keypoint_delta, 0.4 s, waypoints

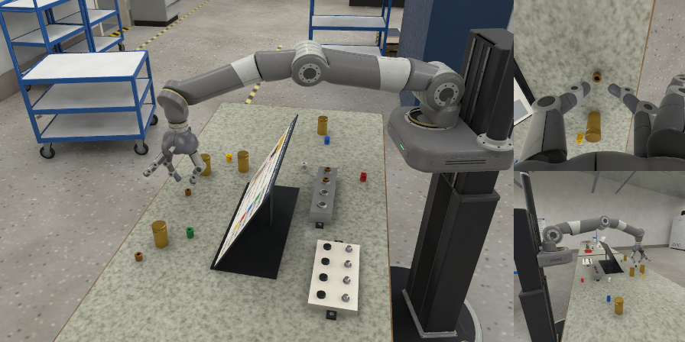R -248 785 1211, 0 100 0, -95 0 31, 31, tips 0 -28 176, 30 122 159, 0 26 178, -30 122 159. Base. Camera 854, -1 54 84, 100 2 0

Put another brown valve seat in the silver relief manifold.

R505540496t500501500i500503497m500499500r500503497 B500500500
